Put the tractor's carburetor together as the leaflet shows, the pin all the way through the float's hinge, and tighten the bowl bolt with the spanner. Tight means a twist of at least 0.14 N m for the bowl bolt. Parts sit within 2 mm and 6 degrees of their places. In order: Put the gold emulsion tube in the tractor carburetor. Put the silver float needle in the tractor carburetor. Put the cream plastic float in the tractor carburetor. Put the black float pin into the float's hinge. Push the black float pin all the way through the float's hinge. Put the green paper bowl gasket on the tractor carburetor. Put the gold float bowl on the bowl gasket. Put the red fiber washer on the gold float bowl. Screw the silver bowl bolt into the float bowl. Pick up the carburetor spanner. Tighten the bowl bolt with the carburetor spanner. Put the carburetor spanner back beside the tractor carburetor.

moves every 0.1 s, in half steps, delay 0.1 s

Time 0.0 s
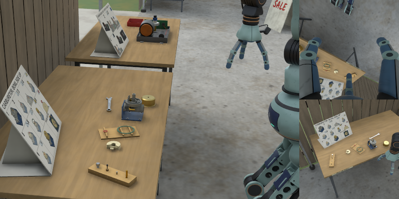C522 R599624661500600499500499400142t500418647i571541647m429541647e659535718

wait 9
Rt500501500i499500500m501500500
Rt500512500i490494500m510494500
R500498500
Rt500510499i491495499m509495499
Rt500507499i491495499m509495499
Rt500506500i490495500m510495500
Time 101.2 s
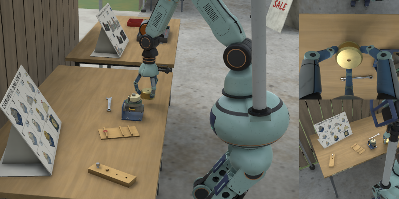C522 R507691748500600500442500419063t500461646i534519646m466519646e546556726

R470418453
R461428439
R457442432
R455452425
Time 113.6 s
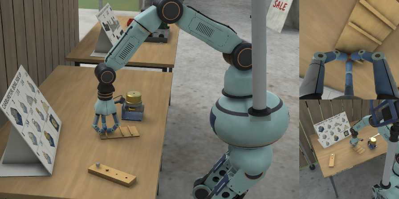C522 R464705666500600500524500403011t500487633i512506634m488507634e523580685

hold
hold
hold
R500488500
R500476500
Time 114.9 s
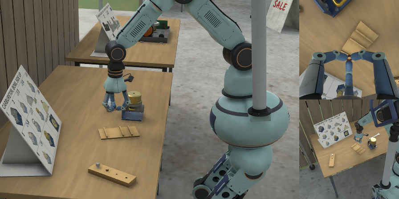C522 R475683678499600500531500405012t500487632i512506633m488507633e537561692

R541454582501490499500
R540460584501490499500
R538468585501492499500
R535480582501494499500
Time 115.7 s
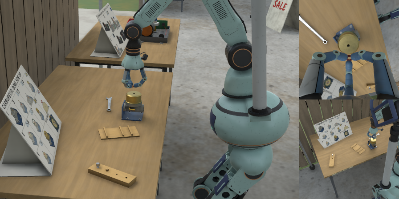C522 R490672709500600500541500409012t500487632i512506633m488507632e552548706

hold
hold
R503514506
R509528511
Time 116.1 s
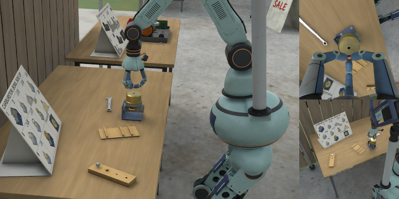C522 R490673710500600500541500409012t500487632i512506633m488507632e552549706

R509532511
R506528508
R503516506
hold
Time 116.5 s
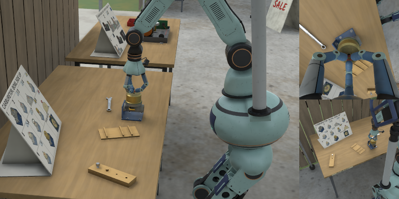C522 R491679712500600500541500409012t500487632i512506633m488507632e548551707

hold
R500500500
hold
R500502500
R500504500
R500506500
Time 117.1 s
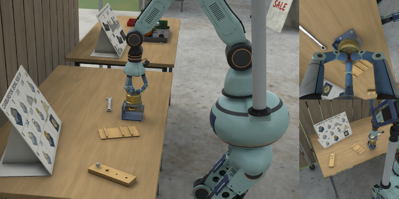C522 R492680712500600500541500409012t500487632i512506633m488507632e548551707

hold
R500504500
R500500500
hold
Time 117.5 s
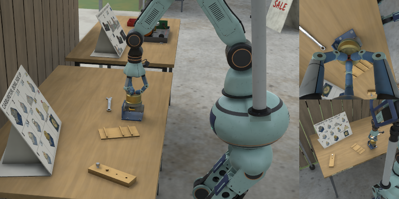C522 R491681712500600500541500409012t500487632i512506632m488507632e548551707

hold
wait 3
Rt500501500i499499499m501499499
Rt500501500i499500500m501500500
Rt500498500i502501500m498501500
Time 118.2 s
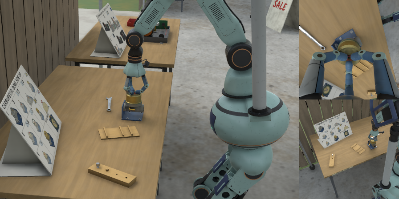C522 R491680712500600500541500409012t500487632i512506632m488507632e548551707

Rt500496500i503502500m497502500
hold
hold
Rt500499500
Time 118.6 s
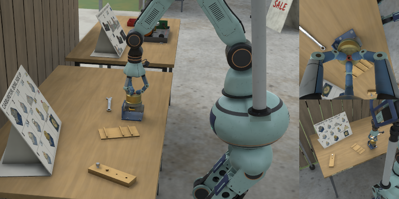C522 R491680712500600500541500409017t500483632i514508632m485508632e548551707

hold
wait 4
R500484500
R500470500
R500466500
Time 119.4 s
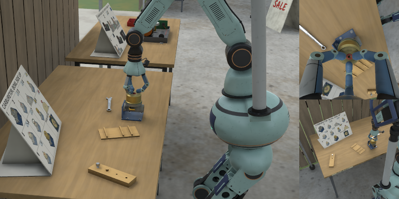C522 R491678712500600500541500409019t500483632i515508632m485509632e549551707

R500470500
R500480500
R500494500
hold
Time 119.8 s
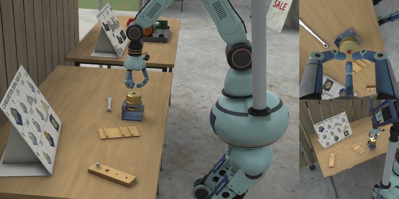C522 R492673712500600500541500409019t500483632i515508632m485509632e553548707

hold
hold
Rt500497503i503502503m497502503
Rt500484511i514509511m486508511
Rt500461517i534520517m466520517
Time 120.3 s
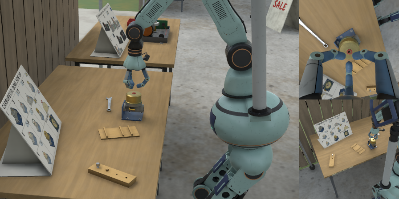C522 R491673712500600500541500409023t500480634i517509634m483510634e552548707

Rt500450511i547527511m453527511
Rt500458503i541524502m459524502
Rt500473497
hold
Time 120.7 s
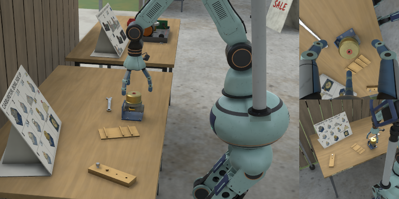C522 R491673712500600500541500409134t500427648i565538648m435538648e552548707

hold
hold
R495496473t500512500i490494500m510494500
R487494444t500514500
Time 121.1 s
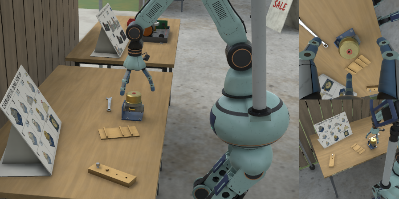C522 R491673711500600500541500409142t500419646i570541647m430541647e552548707

R480496421500498500500t500511500i491494500m509495500
R477500407500494500500t500506499i491495499m509495499
R477502402500490500500t500505500i491495500m509495500
R477502399499484499500t500505500i491495500m510494500
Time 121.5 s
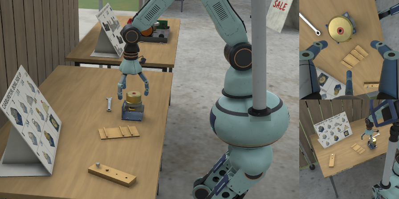C522 R487672693500600501544501410115t500434646i556532647m444532647e551549701

R477504399497482500500t500506500i490494500m510494500
R477506402499482501500t500507500i490494500m510494500
R475504400499480501500t500508500i490494500m510494500
R475504400499480501500t500508500i490494500m510494500
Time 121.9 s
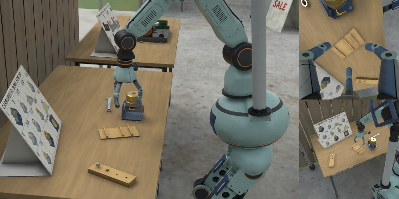C522 R482673671500600501556501417091t500442647i544526647m456525647e546553692

R477508402497482500500t500508500i490494500m510494500
R477508402499482499500t500508500i490494500m511494500
R475508400500482500500t500511500i489494500m511494500
R475508400499480501500t500512500i489494500m511494500
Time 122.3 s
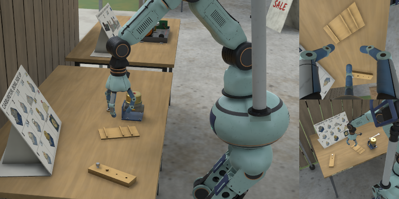C522 R477674649500600501567500426066t500452647i533519647m468518647e541559682

R475510400499480501500t500512500i489494500m511494500
R477510402499482501500t500512500i493496500m505497500
R477512402497482500500t500512500i495497500m505497500
R475512400497482500500t500512500i496498500m504498500
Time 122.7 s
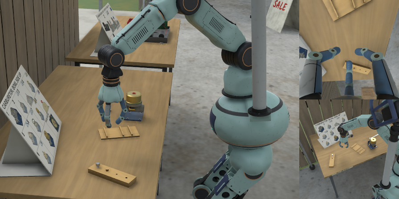C522 R472676627500600501577500436039t500468647i521512647m478513647e536569670

R476516403500482500500t500503499i493496498m507496498
R477518405500482500500t500512495i481489491m519489491
R477526407499488501500t500504499i496497498m504497498
R480532416499494501500t500510497i491495495m509495495
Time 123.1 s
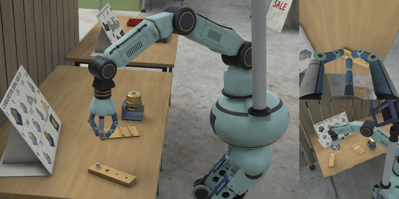C522 R468680605501600501585500447012t500480644i509505643m491505643e532585657

R484536438t500496502i507504503m493504503
R490534464t500497502i509505504m491505504
R497520486t500496503
R498506496
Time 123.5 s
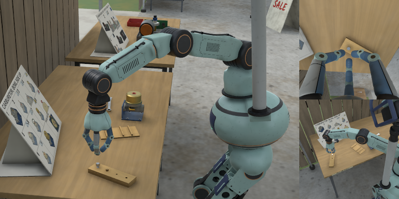C522 R465687594501600501586500449021t500479646i515508645m485508645e529603648

hold
hold
R499522501
R499542501
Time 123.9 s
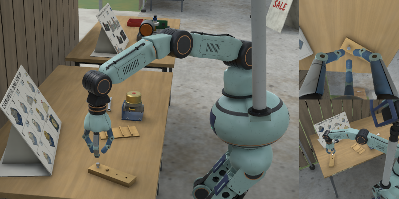C522 R465688593500600500586500449025t500479647i518510646m482510646e529604648

R499546501
R497538500
R499532501
R500524500
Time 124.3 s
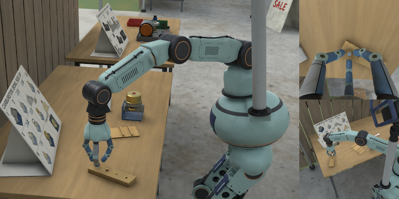C522 R465697594500600501586500449025t500479647i518510646m482510646e528609647

R500514500
hold
hold
hold
Rt500505500i496498500m504498500
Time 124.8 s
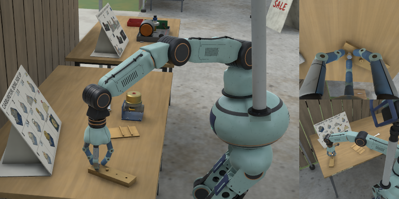C522 R465700594500600500586500449025t500479647i518510646m482510646e528611647

hold
Rt500505500i496498500m504498500
Rt500505500i496498500m504498500
Rt500505500i496498500m504498500
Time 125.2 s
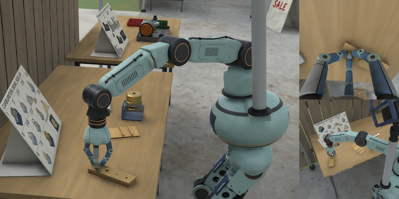C522 R465700594500600500586500449016t500485647i514508647m486508646e528611647

Rt500505500i496497500m504498500
Ri498499500m504497500
Rt500503498i496498498m504498498
Rt500506496i492495495m508495495
Rt500507496i491495495
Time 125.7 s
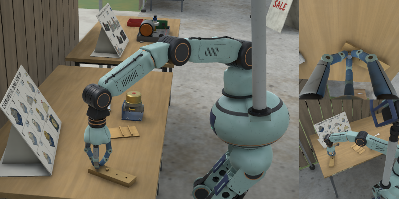C522 R465700594500600500586500449010t500488647i512507647m489507647e528611647

hold
hold
R501484501
R502468507500502500500
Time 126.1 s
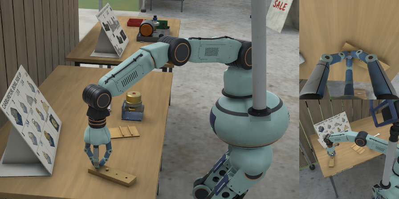C522 R465700594500600500586500449009t500489646i511507647m489506646e528611647

R507458531
R515458560
R521460583
R524464597500502500500
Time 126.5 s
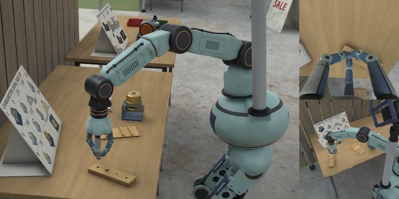C522 R466692601500600500585500448009t500489646i511507647m489506646e529597652

R525468602
R526472604501502499500
R526472604
R526474601501502499500
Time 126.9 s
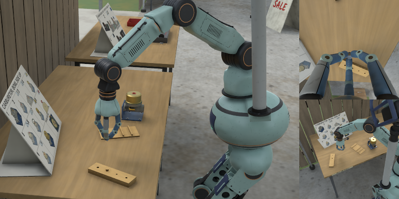C522 R471685623499600500585501447009t500489646i511507647m489506646e533576665

R526474604
R525474605501502499500
R525474602
R525474602501502499500
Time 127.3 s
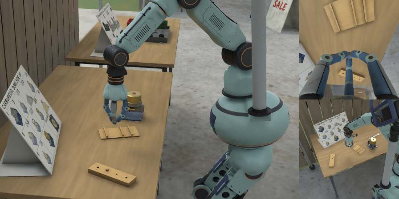C522 R477679646499600500584500445009t500489646i511507647m489506646e538563678

R526474604
R525476602501502499500
R525474605
R525474602501502499500
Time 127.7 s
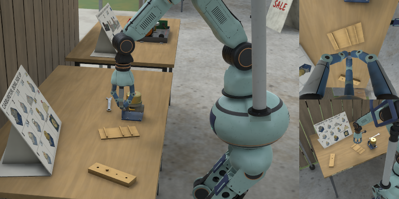C522 R482673669499600500583500444009t500489646i511507647m489506646e545554690

R526476601501502499500
R526480604501502499500
R523486601501502499500
R523492595501502499500
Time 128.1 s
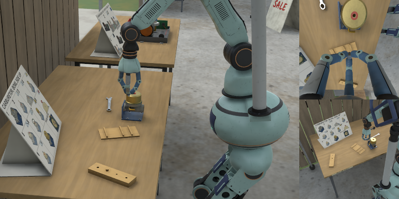C522 R487668692500600499582500443009t500489646i511507647m489506646e553548700

R517506573501502499500
R510518548
R505514524
hold
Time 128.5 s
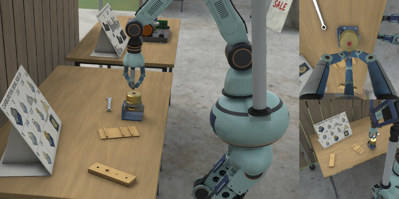C522 R491669708500600499581500442009t500489646i511507647m489506646e554547706

hold
hold
hold
R500506508
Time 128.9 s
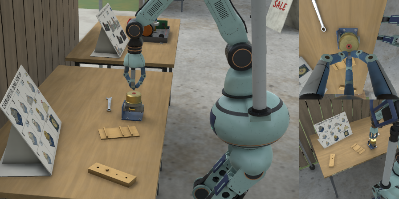C522 R491669709500600500581500442009t500489646i511507647m489506646e554547706

R501510517
R502514516
R500514508
R500508503
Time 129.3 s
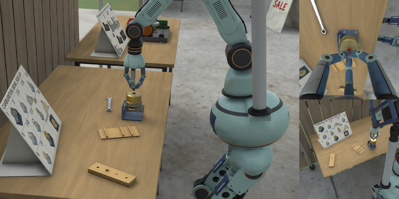C522 R491671712500600500581500442009t500489646i511507647m489506646e553548707

hold
hold
R500502500
R500504500
R500506500t500506497i492494495m508496495
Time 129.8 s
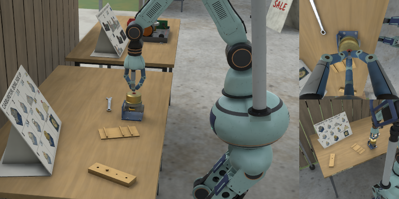C522 R491673712500600500581500442009t500489646i511507647m489506646e552548707

R500506500
R500506500
R500506500
R500508500
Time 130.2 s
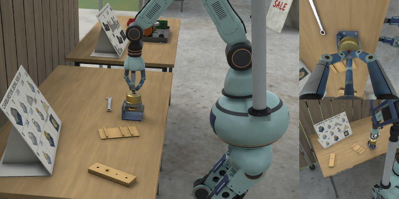C522 R491674712500600500581500442009t500488647i511506646m489506646e552549707

R500508500
R500506500
R500506500
R500500500
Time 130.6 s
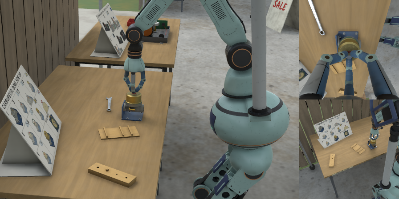C522 R491675712500600500581500442009t500488647i511506646m489506646e551549707

hold
Ri492496496m507496497
hold
hold
